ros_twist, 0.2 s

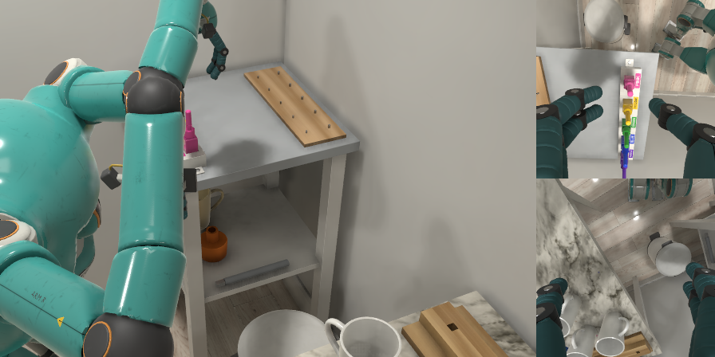R 331 -184 191, 0 0 -100, 0 100 0, 126, tips 0 -75 146, 12 74 147, -12 74 147. L 331 266 233, 0 -1 -100, -91 -41 1, 51, tips 0 35 145, 12 -33 147, -12 -33 147. Base. Camera 467 -889 847, 1 80 -60, 100 0 2

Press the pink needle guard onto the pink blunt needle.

finished: true
